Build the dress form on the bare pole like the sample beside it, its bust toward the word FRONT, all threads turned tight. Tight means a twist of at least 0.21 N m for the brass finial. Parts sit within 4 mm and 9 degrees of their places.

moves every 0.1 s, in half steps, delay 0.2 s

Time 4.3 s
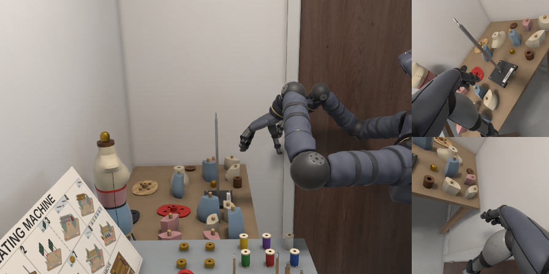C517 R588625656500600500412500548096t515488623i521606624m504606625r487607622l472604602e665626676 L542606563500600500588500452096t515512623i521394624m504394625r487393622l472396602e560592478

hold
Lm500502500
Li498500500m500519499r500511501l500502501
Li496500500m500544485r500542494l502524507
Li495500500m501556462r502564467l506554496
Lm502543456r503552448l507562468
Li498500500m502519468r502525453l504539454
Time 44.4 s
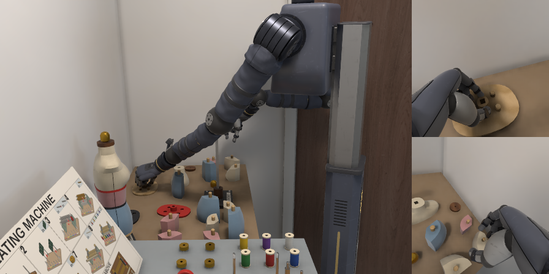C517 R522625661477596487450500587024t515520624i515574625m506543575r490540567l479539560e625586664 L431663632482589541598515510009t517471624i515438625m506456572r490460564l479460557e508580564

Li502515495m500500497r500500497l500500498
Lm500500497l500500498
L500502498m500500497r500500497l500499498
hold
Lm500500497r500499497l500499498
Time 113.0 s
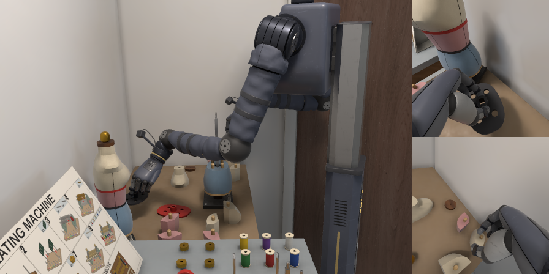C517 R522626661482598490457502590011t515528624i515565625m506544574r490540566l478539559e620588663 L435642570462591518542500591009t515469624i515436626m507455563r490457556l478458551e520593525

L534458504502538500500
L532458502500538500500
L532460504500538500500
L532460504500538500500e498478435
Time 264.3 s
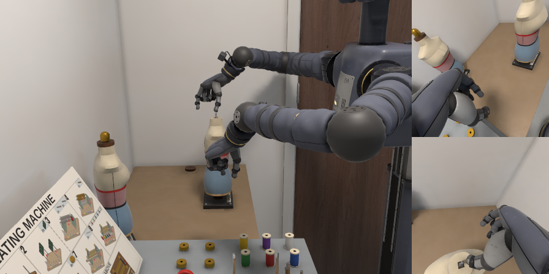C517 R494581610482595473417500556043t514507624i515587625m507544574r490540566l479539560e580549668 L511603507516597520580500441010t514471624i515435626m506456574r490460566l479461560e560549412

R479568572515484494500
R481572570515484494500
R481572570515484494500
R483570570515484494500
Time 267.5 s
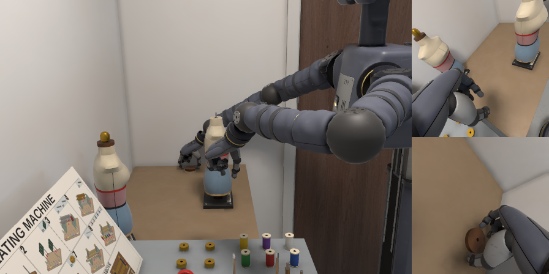C517 R476665681501598521400500503039t515509624i515583625m506544575r490540566l479539560e565578652 L511603507515597520580500441010t514471624i515435626m506456574r490460566l479461560e560549412

Rt500505500i500495500
hold
Rt500504500i500495500
Rt500504500i500495500
hold
Rt500504500i500495500
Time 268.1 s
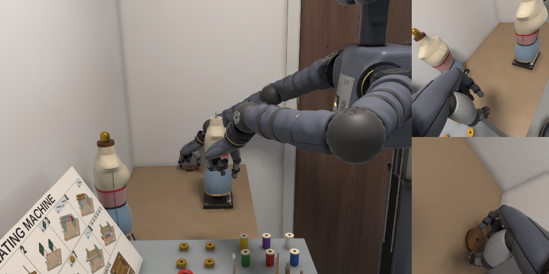C517 R476665681501598521400500503033t514514624i515578625m506544575r490540566l479539560e565578652 L511603507515597520580500441010t514471624i515435626m506456574r490460566l479461560e560549412

Rt500504500i500495500
Rt501504500
Rt501502500i501498500
Rt501506499i501494499m500500498r500500498l500500499
Rt501511498i501489498m500500497r500500497l500500497
Ri501488498m500500497
Rt501512498i502488498m500500497r500500497
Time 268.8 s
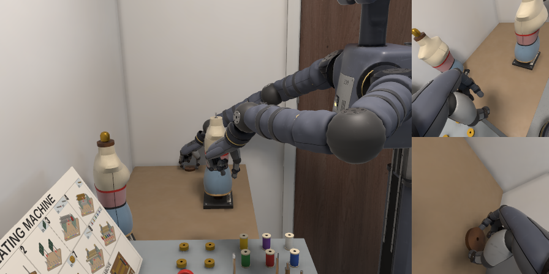C517 R476665681501598521400500503028t515517624i515575625m506544574r490540565l479539559e565578652 L511603507515597520580500441010t514471624i515435626m506456574r490460566l479461560e560549412

R502502500m500500497r500500497l501500497
Rt501511499m500500497
Ri501488498m500500497r500500497
R500498498m500500497r500500497l500500498
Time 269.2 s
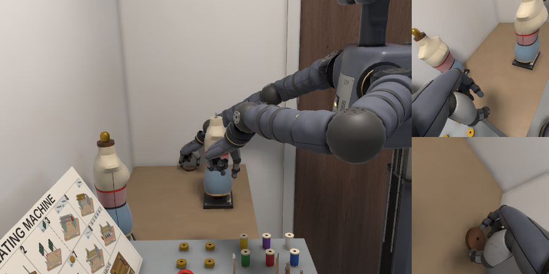C517 R476665681501598521400500503026t515518624i515575625m506544570r490540562l479539556e565578652 L511603507515597520580500441010t514471624i515434626m506456574r490460566l479461560e560549412

R502478496
R501450494m500500497r500501498l500501498e518456529
R503424476
R508412455
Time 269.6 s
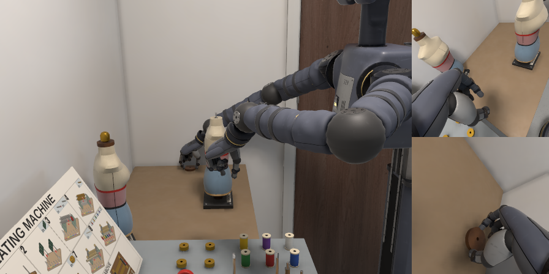C517 R476662681501598521400500503027t515518624i515574625m506544566r491540559l479539553e567574656 L511603507516597520580500441010t514471624i515434626m506456574r490460566l479461560e560549412

R512412439m500501498r499501499l500501499
R513416429
R512420425
R512420425r500501499l500501499
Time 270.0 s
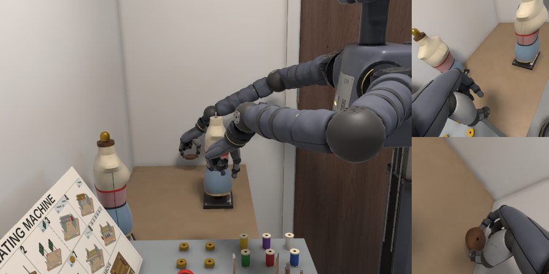C517 R478644670501598521400500503027t515518624i515574625m506545564r490541557l479541552e575562664 L511603507516597520580500441010t514471624i515435626m506456574r490460566l479461560e560549412

R512420425
R514420425
R514420425
R512420427e494474501
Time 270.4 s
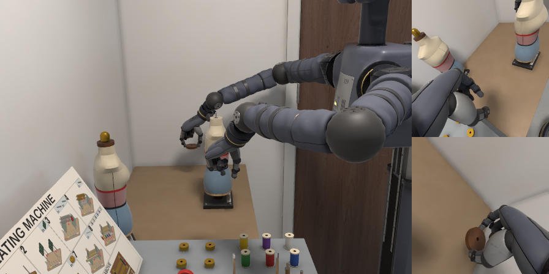C517 R481626654500598521400500503027t515518624i515574625m506545563r490542556l478542551e579557667 L511603507516597520580500441010t514471624i515435626m506456574r490460566l479461560e560549412

R512420425
R512420425
R512422425
R512420427
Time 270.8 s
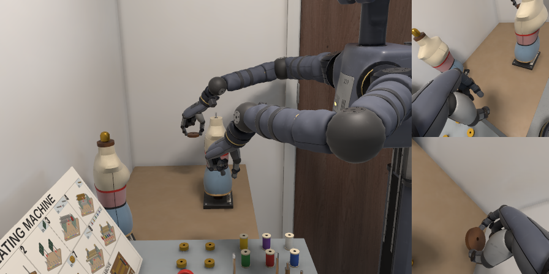C517 R484608638501598521400500503027t515518624i515574625m506545563r490542556l478542551e577552667 L511603507516597520580500441010t514471624i515435626m506456574r490460566l479461560e560549412

R513420427
R514422425
R518424424
R524428424e460470479
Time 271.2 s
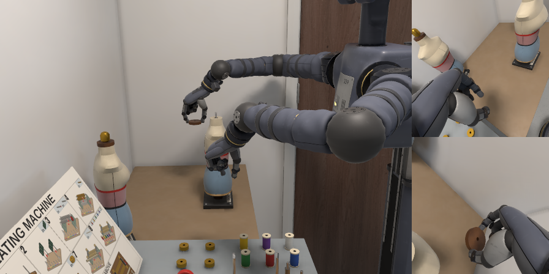C517 R486591621501598521400500503027t515518624i515574625m506545563r490542556l478542551e570549663 L511603507515597520580500441010t514471624i515435626m506456574r490460566l479461560e560549412

R538436426e468468480
R551452432
R559474447
R559494461
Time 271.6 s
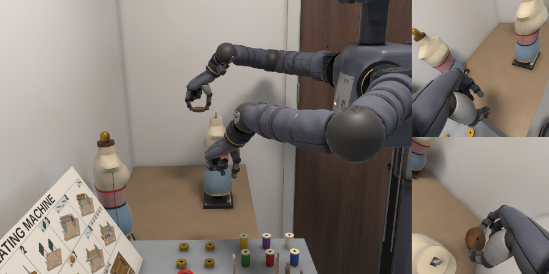C517 R493576605501598521400500503027t515518624i515574625m506545563r490542556l478542551e563543659 L511603507516597520580500441010t514471624i515434626m506456574r490460566l479461560e560549412

R546508476
R528512487
R511508493
R502504498
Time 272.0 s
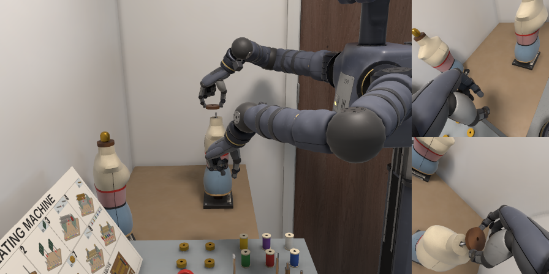C517 R504575597501598521400500503027t515518624i515574625m506545563r490542556l478542551e563543659 L511603507515597520580500441010t514471624i515435626m506456574r490460566l479461560e560549412

hold
hold
R502502500
R502504500
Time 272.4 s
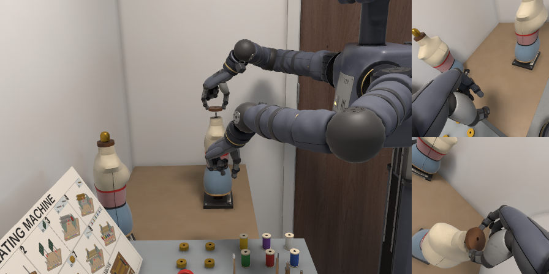C517 R505576597501598521400500503027t515518624i515574625m506545563r490542556l478542551e563543659 L511603507515597520580500441010t514471624i515435626m506456574r490460566l479461560e560549412

R502504500
hold
hold
hold
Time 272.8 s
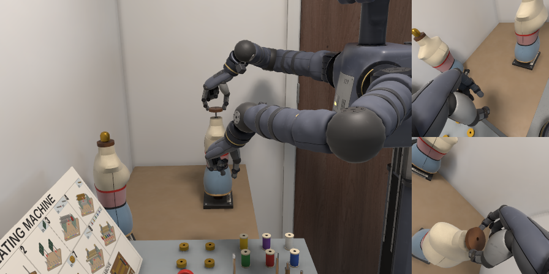C517 R506577597501598521400500503027t515518624i515574625m506545563r490542556l478542551e563543659 L511603507515597520580500441010t514471624i515435626m506456574r490460566l479461560e560549412

hold
R500502500
R500506500
R502510500
R502512500
R500514500
R500516500
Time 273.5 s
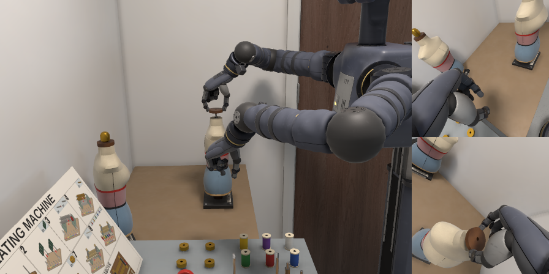C517 R506578597501598521400500503027t515518624i515574625m506545563r490542556l478542551e563544659 L511603507515597520580500441010t514471624i515435626m506456574r490460566l479461560e560549412

R500516500
R500514500
R500512500
R500508500
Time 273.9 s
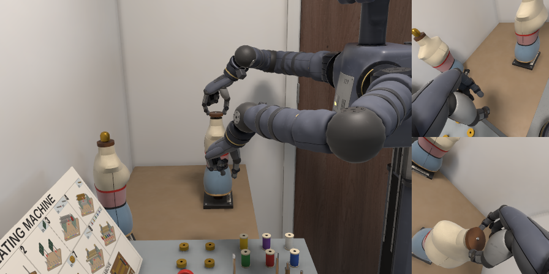C517 R506582597501598521400500503027t515518624i515574625m506545563r490542556l478542551e563546659 L511603507515597520580500441010t514471624i515435626m506456574r490460566l479461560e560549412

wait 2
Rt500509499i501491499r500501500
Rt500503500i500497500
Rt500499500i500501500r500499500
R500498500t500498500i500502500r500499500
Rt500497500i500503500
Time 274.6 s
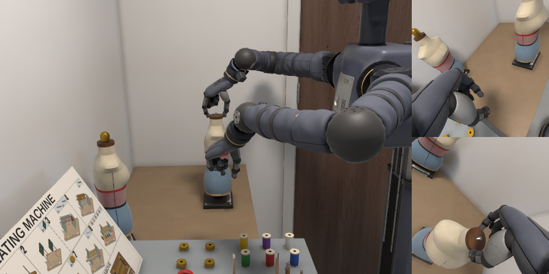C517 R506583597501598521400500503030t514516625i515576625m506545563r490542556l478542551e564546659 L511603507515597520580500441010t514471624i515435626m506456574r490460566l479461560e560549412

Rt500496500i500504500
Rt500492500i500508500m500499505r500500503l500498504
Rt501494500m500500506r500499504l500499503
Rm500500506r500499508l501498506
Rm500500506l500500503
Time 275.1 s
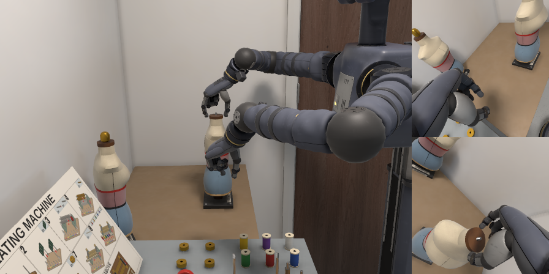C517 R506583597501598521400500503039t514509625i515583625m506544567r490541559l478540553e564546659 L511603507515597520580500441010t514471624i515434626m506456574r490460566l479461560e560549412

Rm500499505l500500503
Rr500500502l500500502
hold
Rm500500501r500500501
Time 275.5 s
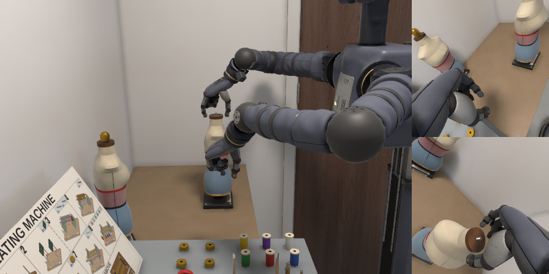C517 R506583597501598521400500503041t515508625i515584625m506544573r490540565l478540558e564546659 L511603507515597520580500441010t514471624i515435626m506456574r490460566l479461560e560549412

Rl500500501
Ri500501500
Rt500498500i501504500m500500504
Rt500492501i504511501m499505523
Rt500485500i505515500m498528544
Rt500483498i506514499m497552544l501499501
Rt500488498i506510499m500556528
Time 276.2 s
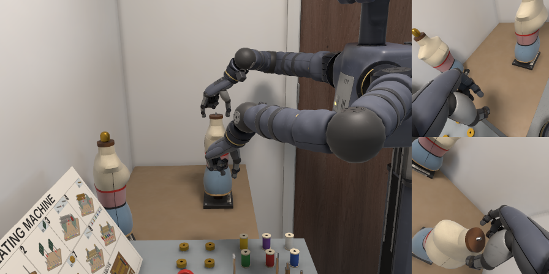C517 R506583597501598521400500503057t515500625i518595626m505548598r490540566l478540559e564546659 L511603507515597520580500441010t514471624i515435626m506456574r490460566l479461560e560549412

Ri504506499m503535508
R500502500t500497499m503519500
hold
R500496500t500503501i500493501m500495500
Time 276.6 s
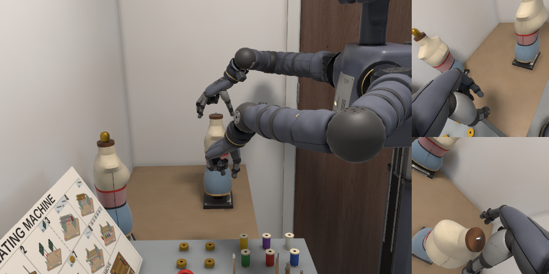C517 R506583597501598521400500503096t515488623i523606624m506602625r490540566l479539560e564546659 L511603507515597520580500441010t514471624i515435626m506456574r490460566l479461560e560549412

R501478496t500512501i500488501m500487500
R496456498t500517501i500487500
R486450516498494500500t500513500i500489500m500488500
R475456539496484499500t500511500i500488500m500488500e534480521
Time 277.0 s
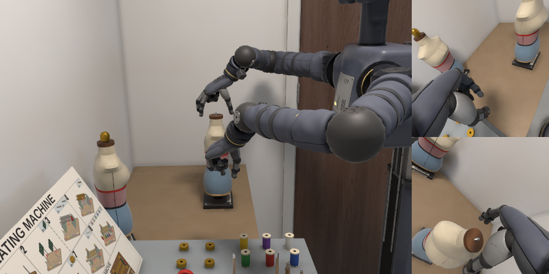C517 R505578596501598521400500503081t515499625i523594625m506594625r490540566l479539560e563544659 L511603507515597520580500441010t514471624i515435626m506456574r490460566l479461560e560549412

R463474566496476499500t500514500i500487500m500488500
R457494585494470499500t500513500i500488500m500488500
R460518590494470499500t500504500i501500500m500499500
R467538582494470501500t500506500i500498500m500497500r500500498l500501498
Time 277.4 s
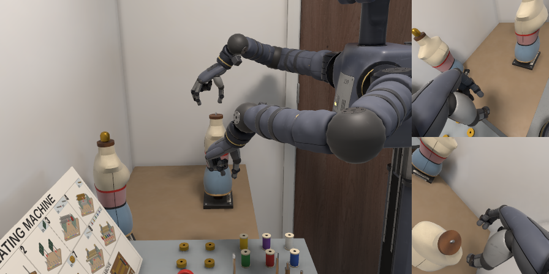C517 R498572609499598518401501486050t515514624i523579625m506580625r490540566l479539560e573543665 L511603507515597520580500441010t514471624i515435626m506456574r490460566l479461560e560549412

R479564566494468499500t500498500m500500501r500500501l500501500
R492582549494468499500t500503500i500495500m500496500r499500500l500500499
R504594531496468499500i500497500r500500501l500499501
R512598520496468499500t500504500i500499500
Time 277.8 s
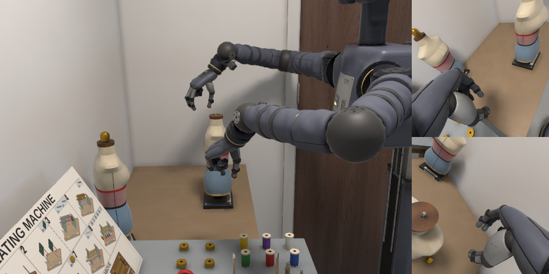C517 R493585624496599512407501463046t515516624i524577625m506578626r490540566l479540559e584548669 L511603507515597520580500441010t514471624i515435626m506456574r490460566l479461560e560549412

R515598512494470497500t501508499i500497500m500496499r500500498l500500499
R517600510494470497500t500500499i500499500m500499500r500500501l501500500
R517600510496468498500t500498500r500500501
R517600510496468498500i500501500r500500501l500500501e496516498
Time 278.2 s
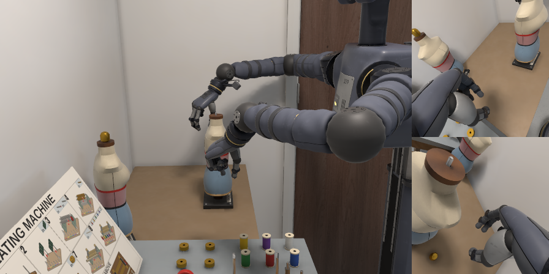C517 R496607627496600507418501443037t516522624i524574625m506574625r490540565l479539559e589552671 L511603507515597520580500441010t514471624i515435626m506456574r490460566l479461560e560549412

R515600508494470497500
R515598510496470498500
R515596510497468496500
R513590508497470496500
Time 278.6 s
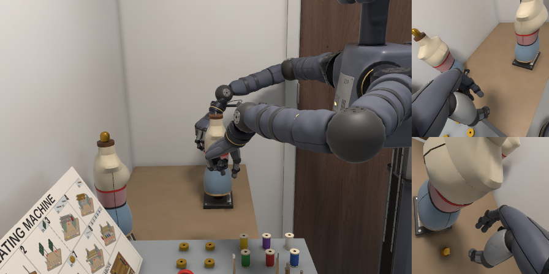C517 R499629629497600503434500425042t515518624i524575625m506575625r490540566l479539560e587557669 L511603507515597520580500441010t514471624i515435626m506456574r490460566l479461560e560549412

R511580506498474498500
R508564503498480498500
R504546502498486498500
R502530500500490500500
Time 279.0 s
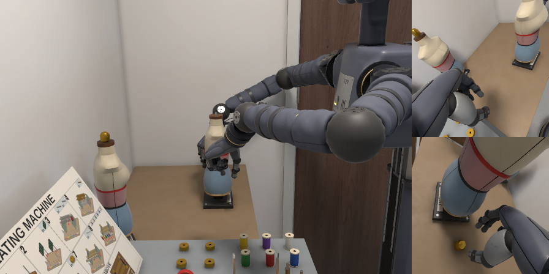C517 R501647630500600500449500414042t515518624i524575625m506575625r490540566l478539560e582566666 L511603507515597520580500441010t514471624i515435626m506456574r490460566l479461560e560549412

R502514500
R500504500500498500500
hold
hold
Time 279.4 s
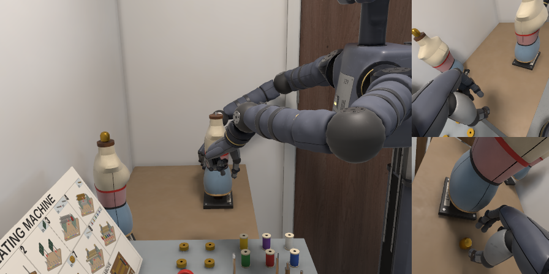C517 R502651631500600500453500412042t515518624i524575625m506575625r490540566l478539560e580569664 L511603507515597520580500441010t514471624i515434626m506456574r490460566l479461560e560549412

R500520500
R502540500t500501500i500499500
R502550498t500506500i500497500m500498500r500500499l500500499e486520486
R500550498t500501500i500499500m500500501r499500500l501500500
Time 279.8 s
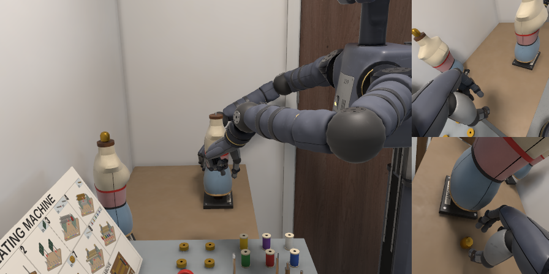C517 R502655631500600500453500412042t515518624i524575625m506575625r490540566l478539560e579571663 L511603507515597520580500441010t514471624i515435626m506456574r490460566l479461560e560549412

R500538500t500505500i500498500m500497500r500500499l501500499
R502526500t500499500i500501500m500499500r500500501l501500500
R500512500t500499500i500501500
Ri500501500
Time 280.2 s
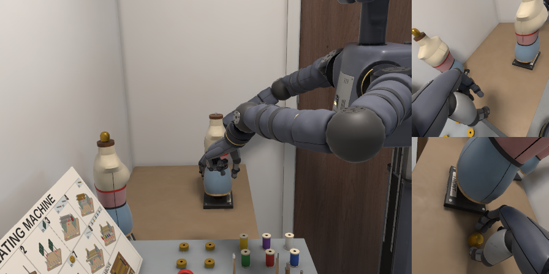C517 R502664631500600500453500412036t515522624i524573625m506573625r490540566l479539559e577575660 L511603507516597520580500441010t514471624i515435626m506456574r490460566l479461560e560549412

hold
Rt500504500i500496500m500496500
Rt500505500i500495500m500495500
Ri500495500m500495500
Rt500504500i500495500m500495500
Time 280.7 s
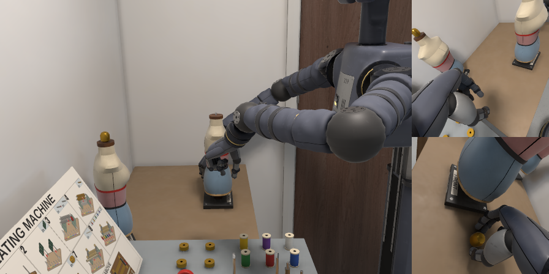C517 R502665630500600500453500412032t515523624i524571625m506570625r490540566l479539559e577575660 L511603507515597520580500441010t514471624i515435626m506456574r490460566l479461560e560549412

Rt500499500i500495500m500495500
Ri500495500m500495500
Ri500495500m500495500
Ri500495500m500494500
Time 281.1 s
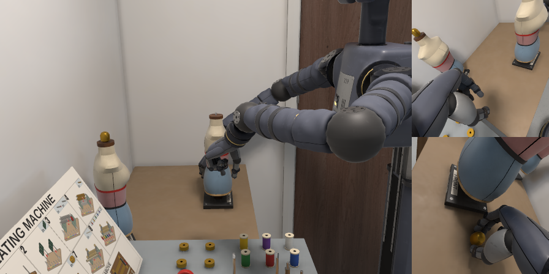C517 R502665630500600500453500412025t515524624i524565626m506564626r490540566l479539559e577575660 L511603507515597520580500441010t514471624i515435626m506456574r490460566l479461560e560549412

Ri500494500m500494500
Ri500494500m500500499
Rt500505499i500499499m500498499r500500499
Rt501510498i499498498m500497498r500500498l500500499
